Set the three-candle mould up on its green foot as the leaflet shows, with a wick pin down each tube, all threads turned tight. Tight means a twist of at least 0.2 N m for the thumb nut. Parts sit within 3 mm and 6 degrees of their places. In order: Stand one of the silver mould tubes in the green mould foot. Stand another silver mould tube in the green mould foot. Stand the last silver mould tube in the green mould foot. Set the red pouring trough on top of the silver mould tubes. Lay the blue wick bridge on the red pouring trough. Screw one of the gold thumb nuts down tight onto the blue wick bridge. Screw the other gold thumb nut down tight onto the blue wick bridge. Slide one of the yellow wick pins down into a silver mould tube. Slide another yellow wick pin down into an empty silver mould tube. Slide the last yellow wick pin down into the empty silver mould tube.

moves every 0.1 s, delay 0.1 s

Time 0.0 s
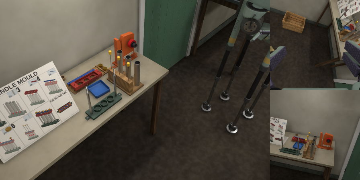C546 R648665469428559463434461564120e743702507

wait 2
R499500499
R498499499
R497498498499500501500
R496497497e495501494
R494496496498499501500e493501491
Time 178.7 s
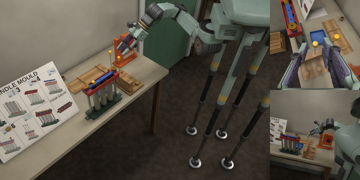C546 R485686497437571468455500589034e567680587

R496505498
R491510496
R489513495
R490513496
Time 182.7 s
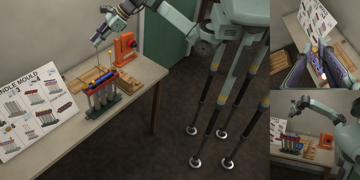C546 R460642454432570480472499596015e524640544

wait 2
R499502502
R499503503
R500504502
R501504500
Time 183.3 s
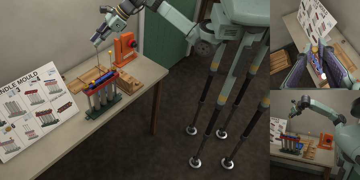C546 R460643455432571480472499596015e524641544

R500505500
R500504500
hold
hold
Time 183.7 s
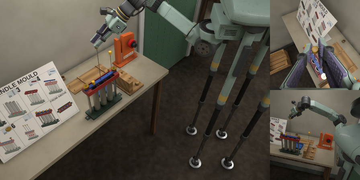C546 R460645455432570480472499596015e524642545

hold
R500509500
R500519499
R499530499
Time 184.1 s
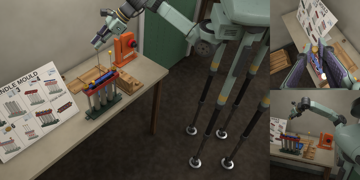C546 R460647455432571480472499596015e524643545

R499537500
R500541500
R500543500501500499500
R500542499
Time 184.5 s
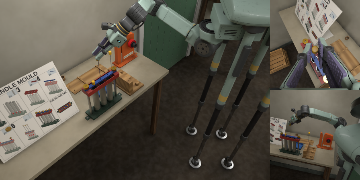C546 R460663455432570481472499596015e524649549

R500542499
R500541500
R500539500
R500532499
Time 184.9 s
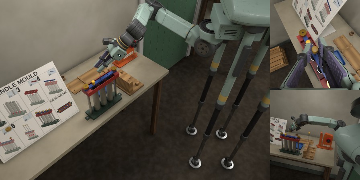C546 R459681455432571481472498596015e523657551

R500524499
R501515500
R501511500
hold
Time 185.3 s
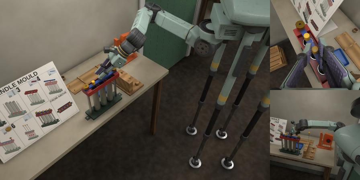C546 R459690455432571482472498596015e522662553

R500501499
R500500499
hold
R500500499500500500510
hold
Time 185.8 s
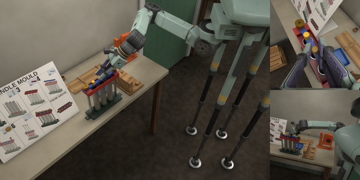C546 R459691455432571481472498596015e522663553

hold
hold
hold
hold
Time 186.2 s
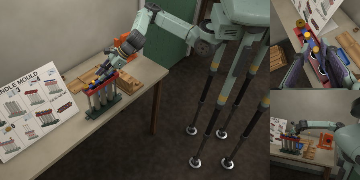C546 R459691454432571481472498596025e522663552

hold
hold
hold
hold
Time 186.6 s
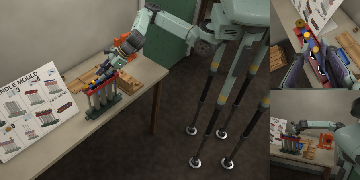C546 R459691454432571481472498596025e522663552

hold
hold
hold
R500491500500500500509
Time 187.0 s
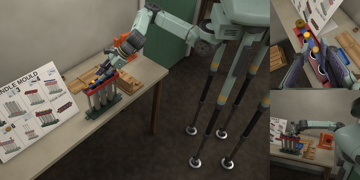C546 R459691454432571481472498596025e522663552

R501481502
R504477511
R508480523
R513487536e523505529
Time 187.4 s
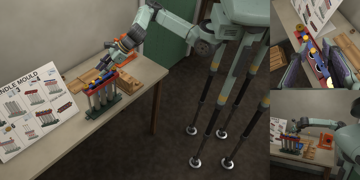C546 R461684457432571481472498596034e523660554

R517493546
R518497551499500501500
R519498552
R519499551
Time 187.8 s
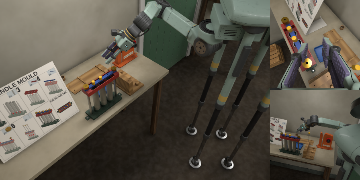C546 R468681480431570481472499596034e540666572

R519500552500500500500
R518501551499500500500
R515502548
R508505541
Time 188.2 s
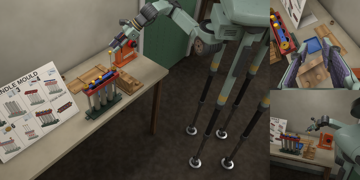C546 R475681499431569480472500596034e556672582

R501509529
R494512513
R490512503
R493507498
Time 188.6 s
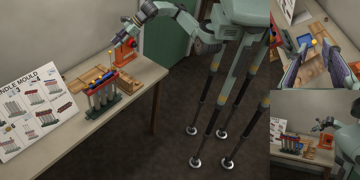C546 R474685509431570480472500596034e566680587

R498503499500500500500
R500500500
hold
R499501500
R495505498
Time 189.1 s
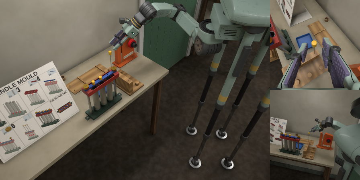C546 R474686508431570480471500596034e565680587

R491509496
R489512495
R489512495
R491509497
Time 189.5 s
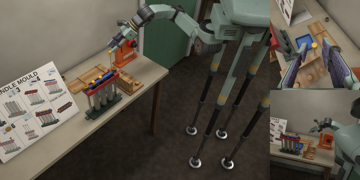C546 R470689507431570480472500596034e563682586

R493507498
hold
hold
hold
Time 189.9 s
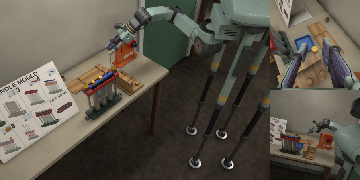C546 R467692506431570480472500596034e561683585

R500500500500500500466
hold
hold
hold
hold
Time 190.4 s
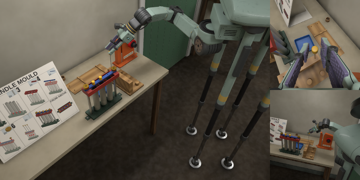C546 R467692506431570480472500596023e561683585

hold
hold
hold
hold
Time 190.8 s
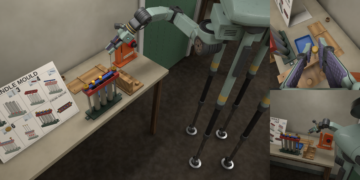C546 R467692506431570480472500596015e561683585

hold
R500491500
R500480500
R500466500
R500456500
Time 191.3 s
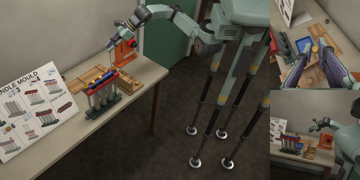C546 R467686506431570480471500596015e560681585

R500450500
R499448499500499500500
R496449496500494500500
R491451490500489500500
